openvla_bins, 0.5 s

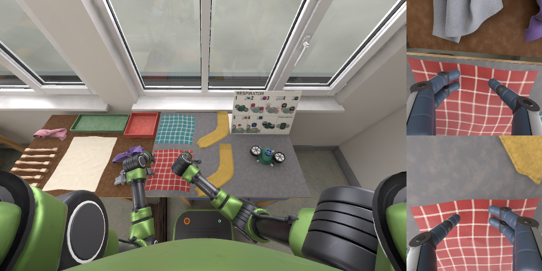R -95 197 876, 0 54 84, -2 84 -54, 50, tips 0 -34 145, 12 33 146, -12 33 146. L -308 191 879, 0 54 84, 2 -84 54, 50, tips 0 34 145, 12 -33 147, -12 -33 146. Base. Head 0 57. Camera 1633, 0 -54 -84

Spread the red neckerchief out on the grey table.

129 130 131 128 128 128 102 128 128 128 128 128 128 128 128 128 128 129 131 129 128 128 102 128 128 128 128 128 128 128 128 128 128 128 128 128 128
